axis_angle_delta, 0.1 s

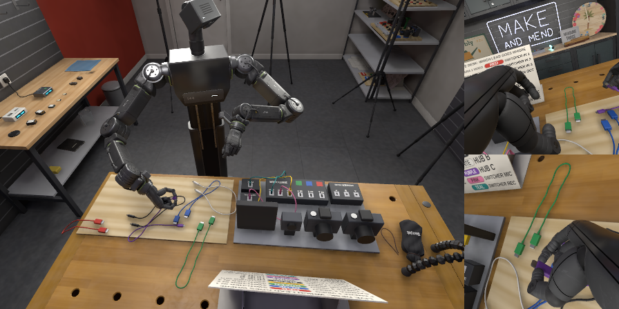R 585 -164 131, -24 88 -40, 79 -6 -61, 3, tips 14 26 90, 15 47 92, 6 38 53, -9 36 47, -18 35 43. L 483 37 228, 27 -52 -81, -93 6 -35, 24, tips 13 -14 91, 14 -65 92, 6 -36 62, -8 -34 55, -18 -33 50. Base. Camera 1233 -29 925, -73 10 -68, 17 99 -4

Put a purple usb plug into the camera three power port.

right position: -2.2 0.3 2.2; rotation: 0.42 0.76 -0.50 25.5; gripper: 0.0; thumb: 0.2 1.1 -0.5; index: 0.2 -1.1 -0.7; middle: 0.0 0.0 0.0; ring: 0.0 0.0 0.0; little: 0.0 0.0 0.0
left position: -0.7 -4.7 0.8; rotation: -0.09 -0.94 -0.34 11.9; gripper: 2.4; thumb: 0.1 0.1 0.1; index: 0.0 -0.1 0.0; middle: 0.0 0.0 0.0; ring: 0.0 0.0 0.0; little: 0.0 0.0 0.0
base: 0.0 0.0 0.0
